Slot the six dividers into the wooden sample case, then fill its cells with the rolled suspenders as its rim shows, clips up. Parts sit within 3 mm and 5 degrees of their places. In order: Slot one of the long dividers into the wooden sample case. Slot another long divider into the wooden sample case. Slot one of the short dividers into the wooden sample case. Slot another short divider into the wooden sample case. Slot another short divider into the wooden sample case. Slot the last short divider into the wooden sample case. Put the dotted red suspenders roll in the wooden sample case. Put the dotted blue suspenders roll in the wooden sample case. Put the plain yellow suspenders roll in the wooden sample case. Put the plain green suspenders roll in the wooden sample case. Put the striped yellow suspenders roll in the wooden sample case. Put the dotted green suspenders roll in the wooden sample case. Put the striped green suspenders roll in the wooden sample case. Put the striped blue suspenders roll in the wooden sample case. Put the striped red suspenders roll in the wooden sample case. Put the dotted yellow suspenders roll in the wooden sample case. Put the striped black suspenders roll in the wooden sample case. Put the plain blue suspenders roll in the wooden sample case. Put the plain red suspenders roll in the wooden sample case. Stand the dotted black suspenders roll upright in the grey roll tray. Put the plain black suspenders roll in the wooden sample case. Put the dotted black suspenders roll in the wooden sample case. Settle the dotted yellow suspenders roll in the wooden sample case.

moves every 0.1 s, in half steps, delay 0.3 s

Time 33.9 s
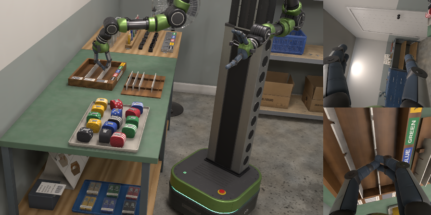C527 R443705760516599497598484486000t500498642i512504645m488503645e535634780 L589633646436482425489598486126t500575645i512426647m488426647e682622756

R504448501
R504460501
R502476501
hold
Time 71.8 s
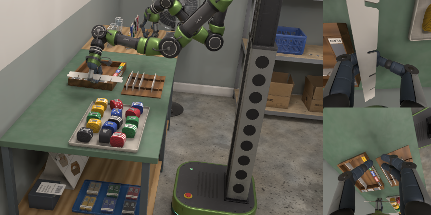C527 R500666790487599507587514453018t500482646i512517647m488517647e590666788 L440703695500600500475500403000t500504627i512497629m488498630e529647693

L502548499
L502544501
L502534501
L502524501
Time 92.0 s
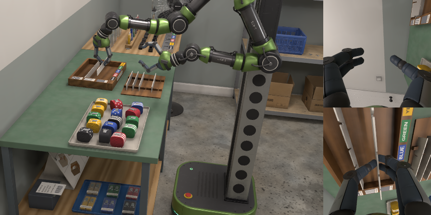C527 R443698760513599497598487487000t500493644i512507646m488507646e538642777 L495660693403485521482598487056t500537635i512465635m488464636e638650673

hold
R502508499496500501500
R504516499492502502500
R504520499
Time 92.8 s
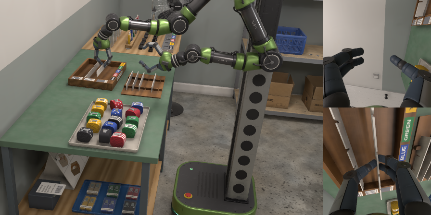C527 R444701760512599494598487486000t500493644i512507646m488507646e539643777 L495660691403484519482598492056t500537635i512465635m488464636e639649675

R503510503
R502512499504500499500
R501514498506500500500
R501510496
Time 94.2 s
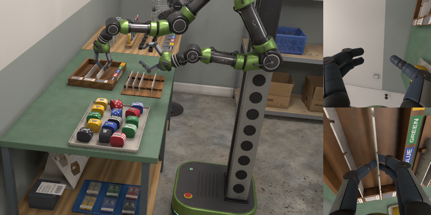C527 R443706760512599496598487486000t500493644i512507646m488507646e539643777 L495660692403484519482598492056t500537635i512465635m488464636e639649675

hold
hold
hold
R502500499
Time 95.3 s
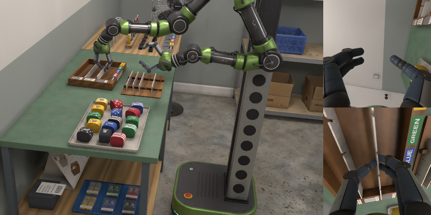C527 R444707760512599496598487487000t500493644i512507646m488507646e539643777 L495660691403484519482598492056t500537635i512465635m488464636e639649675

hold
hold
hold
hold
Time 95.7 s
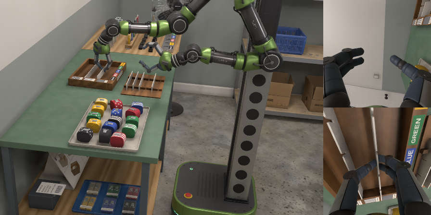C527 R444707760512599496598487486000t500493644i512507646m488507646e539642777 L495660692403484519482598492056t500537635i512465635m488464636e639649675

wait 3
R500500500502500499500
hold
hold
R502500501
hold
hold
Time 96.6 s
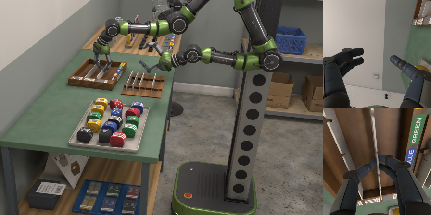C527 R443708760513599497598487486000t500493644i512507646m488507646e538642776 L495660692403484519482598492056t500537635i512465635m488464636e639649675

R502502501
R502506501
R502510501
R502510501
R502508499
R502506499t500516492i500483491m500483491
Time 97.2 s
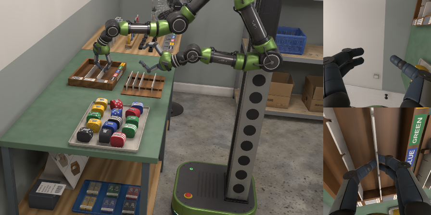C527 R443708760513599497598487486000t500493644i512507646m488507646e538642776 L495660691403484519482598492056t500537635i512465635m488464636e639649675

R502504499
R502502501
hold
hold
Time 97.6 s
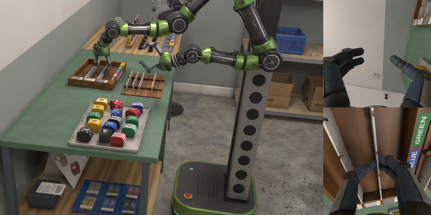C527 R443710760513599497598487486000t500493644i512507646m488507646e538642776 L495660692403484519482598492056t500537635i512465635m488464636e639649675

hold
R502498501t500513494i500487494m500488494
R502496501t500504498i500496498m500496498
R502494501t500499500i500501500m500501500
R502490501t500498500i500502500m500502500
R502474499t500497500i500503500m500503500
R504454499t500496500i500504500m500504500
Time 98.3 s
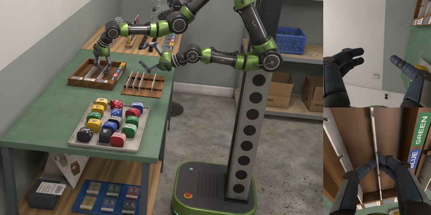C527 R444710760513599497598487486000t500492645i512507646m488507646e538642776 L495660691403484519482598492056t500537635i512465635m488464636e639649675

R513436496t500495500i500504500m500504500
R531430491
R574440477500498500500i500502500m500502500
R618456460
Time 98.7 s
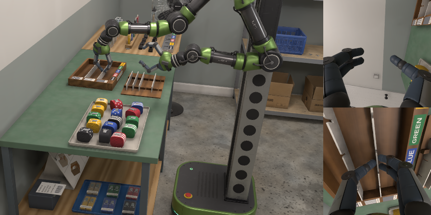C527 R444707760513599497598487486005t500489645i512511646m488511646e538642776 L495660692403484519482598492056t500537635i512465635m488464636e639649675

R654476450502496499500i500501500
R669488443
R675496442502496499500
R673502442500496500500
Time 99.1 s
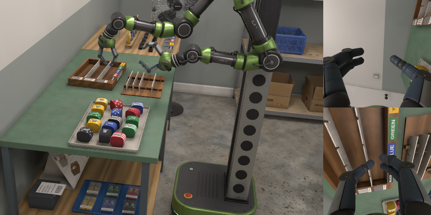C527 R453697756512599497598488486011t500485645i512514646m488514646e547649776 L495660692403484519482598492056t500537635i512465635m488464636e639649675

R673508442500496500500
R668516446500496500500
R646528452
R618536462
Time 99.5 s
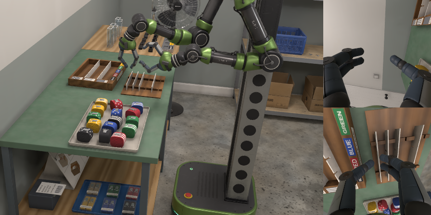C527 R482695746511599498599489488012t500485645i512514646m488514646e570660777 L496660691403484519482598492056t500537635i512465635m488464636e639649675

R574532477
R538524489
hold
hold
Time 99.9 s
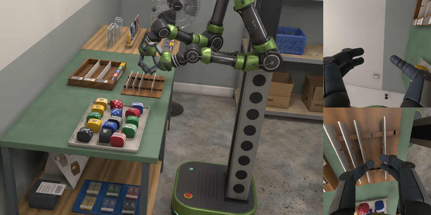C527 R507699738510599499599490490012t500485645i512514646m488514646e588665781 L496660691403484519482598492056t500537635i512465635m488464636e639649675

hold
hold
hold
R501518502
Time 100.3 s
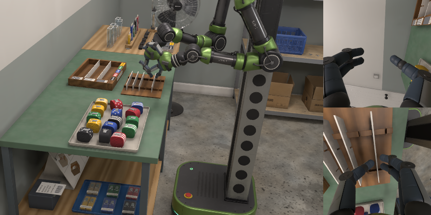C527 R511702736511599499599489490012t500485645i512514646m488514646e591666783 L495660692403484519482598492056t500537635i512465635m488464636e639649675

R501536502
R501542502
R502534501
R502520501
hold
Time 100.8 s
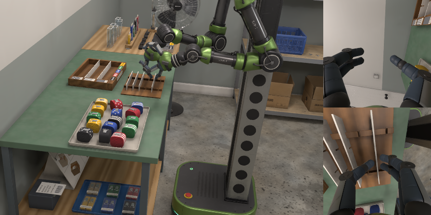C527 R511704736511599499599489490012t500485645i512514646m488514646e592666783 L496660691403484519482598492056t500537635i512465635m488464636e639649675

hold
hold
Rt500503500i500496500m500497500
Rt500504500m500496500
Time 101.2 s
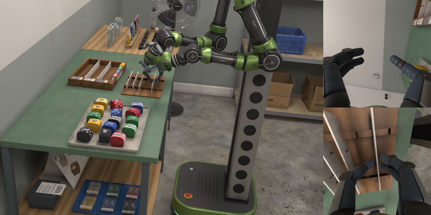C527 R511709736511599499599489490012t500485645i512514646m488514646e592666784 L496660692403484519482598492056t500537635i512465635m488464636e639649675

Ri500496500
Rt500504500i500495500m500496500
Rt500504500m500496500
Rt500504500i500495500m500496500
Rt500499500i500499500m500496500
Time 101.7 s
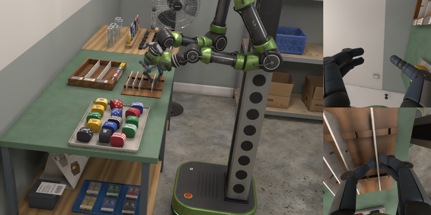C527 R511709736511599499599489490005t500488645i512511646m488511646e592666784 L496660691403484519482598492056t500537635i512465635m488464636e639649675

Rt500504498i500496498m500497499
Rt500512494i500491495m500492496
Rt500520490i500486493m500487493
R500494500t500520489i500485493m500486493
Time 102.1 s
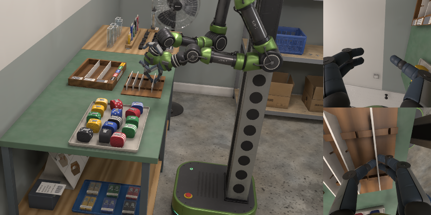C527 R511709736511599499599489490001t500490646i512508647m488508647e592666784 L496660691403484519482598492056t500537635i512465635m488464636e639649675

R501468502
R499436504500504500500t500518490m500486493
R487402529496528499500
R473384558492558500500
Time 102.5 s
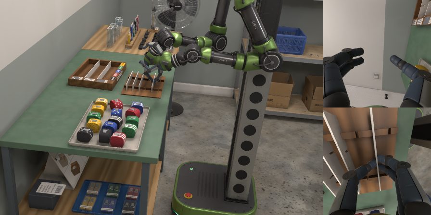C527 R511709736511599499599489490000t500492644i512507646m488507646e592666784 L496660691403484519482598492056t500537635i512465635m488464636e639649675

R454400594487586499500
R442434618486600502500
R437466630485608504500
R436486633485612506500
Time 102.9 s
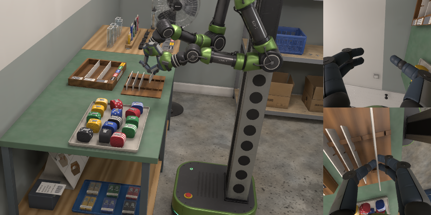C527 R509695740511599495597488477000t500493644i512507646m488507646e590665783 L496660691403484519482598492056t500537635i512465635m488464636e639649675

R438494632488612508500
R438496632489612512500
R435498637491612513500
R432500640494608514500
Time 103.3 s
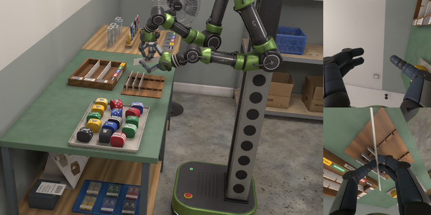C527 R499687760501598481567485427000t500493644i512507646m488507646e584665784 L495660692403484519482598492056t500537635i512465635m488464636e639649675

R435502635497594511500
R442504618499572511500
R462506579502544506500
R482508540
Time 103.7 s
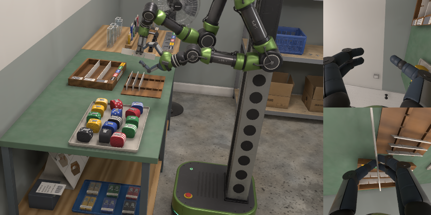C527 R487686783482596480511482402000t500493644i512507646m488507646e578664786 L496660692403484519482598492056t500537635i512465635m488464636e639649675

hold
R502502501501502502500
hold
hold
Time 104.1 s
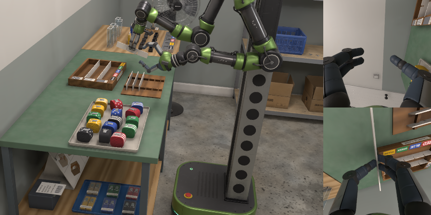C527 R479688799472595487479481404000t500493644i512507646m488507646e572662789 L495660692403484519482598492056t500537635i512465635m488464636e639649675

hold
hold
hold
B499499505
B499497514
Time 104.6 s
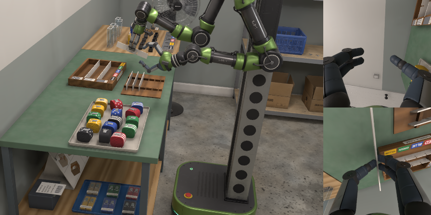C527 R479688799472595487479481404000t500493644i512507646m488507646e572662789 L495660692403484519482598492056t500537635i512465635m488464636e639649675

B498494524
B497491533
Rt500517491m500485492 B495489543
B495488551
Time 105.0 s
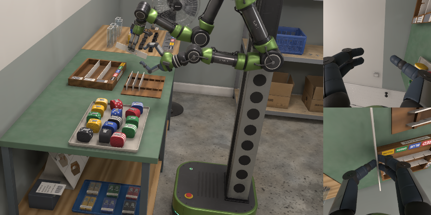C527 R478688796472595487481481404000t500493644i512507646m488507646e571662789 L497660689403484516482598491056t500537635i512465635m488464636e640649676

B494486559
B494484565
B493482571
B493482575
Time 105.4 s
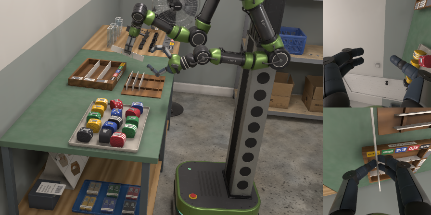C527 R473688782474595483494481402000t500492644i512507646m488507646e567662788 L506660679401484503484598489056t500537635i512465635m488464636e649649684

B493481579
B493480581
B493479581
B493480581
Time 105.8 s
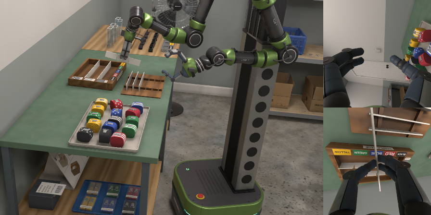C527 R469688758478595478516481403000t500492644i512507646m488507646e560662784 L524660664403484482487598486056t500537635i512465635m488464636e661649700

B493481579
B493482576
B493482572
B493483567
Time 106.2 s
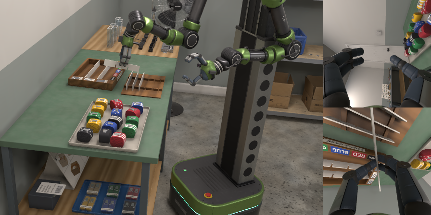C527 R471688731484595473539481410000t500492644i512507646m488507646e552662778 L547660653410484459490598483056t500537635i512465635m488464636e671649721

B494485560
B495488553
B496489545
B497491536
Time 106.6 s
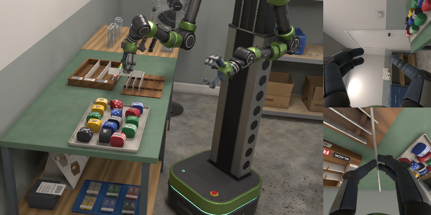C527 R478688709490595471557481420000t500492644i512507646m488507646e548662771 L568660649421484441494598481056t500537635i512465635m488464636e676649741

B498494526
B498497516
hold
hold
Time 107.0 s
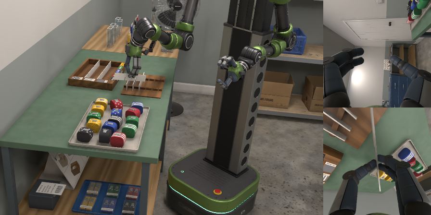C527 R484688696494595470566481428000t500492644i512507646m488507646e545662767 L581660648429484432497598481056t500537635i512465635m488464636e677649755

hold
hold
hold
hold
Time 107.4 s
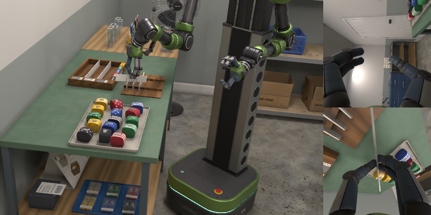C527 R485688694495595470568481429000t500492644i512507646m488507646e545662766 L583660648430484430497598480056t500537635i512465635m488464636e677649757

R501494502 L501494502
R502484501e500486500 L502484501e500486500
R502468501e500470500 L502468501e500470500
R502452501e500454500 L502452501e500454500
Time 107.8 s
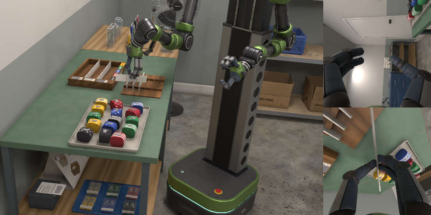C527 R485688694495595469568481429000t500492644i512507646m488507646e545662766 L583660648430484430497598481056t500537635i512465635m488464636e677649757

R501438502e498448499 L501438504e500448500
R501434502e497446497 L501436504e500446500
R501440502e498446499 L501440502e500448500
R501446502e500446500 L502446501e500448500
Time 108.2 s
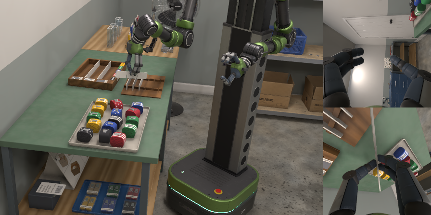C527 R485682694495595469568481429000t500492644i512507646m488507646e545658766 L583654648430484430497598480056t500537635i512465635m488464636e677645757

R501446502e500448500 L502446501e500448500
R501448502t500517492i500484492e500448500 L502448501e500448500
R502446501e500448500 L501448502e500448500
R502448501e501448502 L501448502e500448500
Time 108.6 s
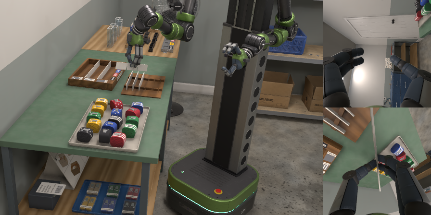C527 R485672694495595469568481429000t500492644i512507646m488507646e544649765 L583644648430484430497598481056t500537635i512465635m488464636e677636757

R502450501e501448502 L501450502e500448500
R501458504e503448503 L502458501e500448500
R501472504e503464503 L503474503e500462500
hold
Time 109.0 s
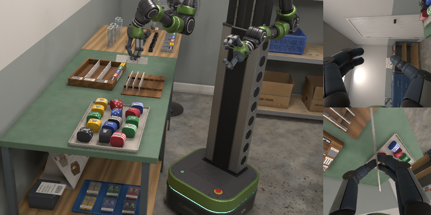C527 R485663694495595469568481429000t500492644i512507646m488507646e544640765 L583635648430484430497598481056t500537635i512465635m488464636e677628757

R502496501
L501496502
hold
hold
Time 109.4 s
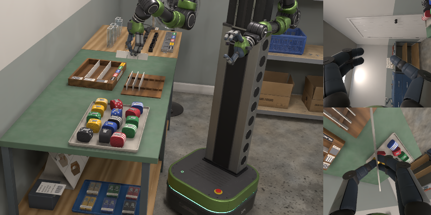C527 R485659694495595470568481429000t500492644i512507646m488507646e545633766 L583631648430484430497598481056t500537635i512465635m488464636e677621757

hold
R489506526500504500500
R472514556502508499500
R452528595503518497500
R437536622505526495500
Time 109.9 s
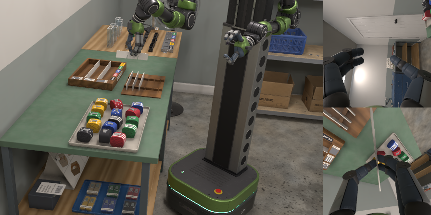C527 R485659694495595469568481429000t500492644i512507646m488507646e545633766 L583631648430484430497598481056t500537635i512465635m488464636e677621757

R428542641508536491500
R424546649510542491500
R421548652510546491500
R421548652509548489500
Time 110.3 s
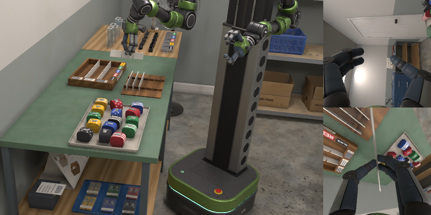C527 R477664710494596472559481422000t500492644i512507646m488507646e545635771 L583631648430484430497598480056t500537635i512465635m488464636e677621757

R421546652507550488500
R421546652507550488500
R421546654507550488500
R421548652507548488500
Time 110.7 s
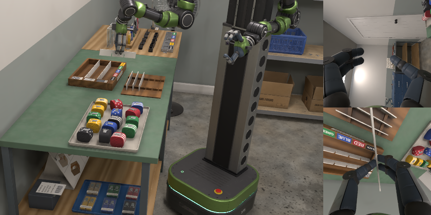C527 R463672735493597478535482408000t500492644i512507646m488507646e544635777 L583631648430484430497598480056t500537635i512465635m488464636e677621757

R422560647505544488500
R426570640504538491500
R440578617504530493500
R454574588503522495500
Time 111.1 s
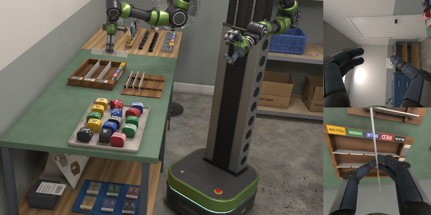C527 R449681761496598483506483402000t500492644i512507646m488507646e536634780 L583631648430484430497598480056t500537635i512465635m488464636e677621757

R473554551501514498500
R488532524
hold
hold
